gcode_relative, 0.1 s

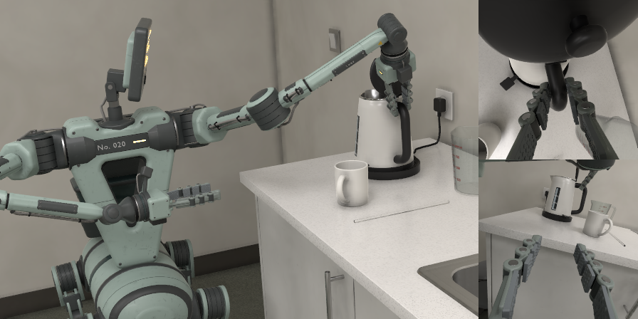R 368 156 52, -11 99 0, 99 11 0, 53. L 412 664 201, -42 31 -86, 5 95 31, 24. Camera 2044 -276 642, -92 28 -28, 32 94 -8

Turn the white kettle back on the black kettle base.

T2 G91 G1 X-0.2 Y0.4 Z0.0 A0.0 B-0.1 C0.4 S53.2
